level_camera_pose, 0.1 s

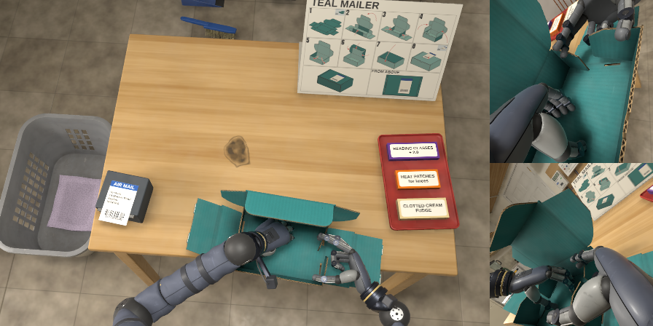R 182 1304 291, -98 11 19, 18 -5 98, 91, tips 23 -2 124, 24 105 125, 5 103 127, -10 41 66, -22 39 59. L 73 1366 339, -1 100 3, -82 1 -57, 53, tips 14 -12 124, 21 -78 126, 4 -81 125, -12 -82 121, -28 -84 109. Base. Camera 2124, -1 92 39, 100 1 0
R545826323402511519518495598091t500500500i500500500m500500500r500500500l500500500 L518842335499600503418501443053t500500500i500500500m500500500r500500500l500500500 B500500500

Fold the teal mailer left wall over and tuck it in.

R546828323402511518517490598088m498497500l500501500 L518844335500600504418502443053t501499500i500497500
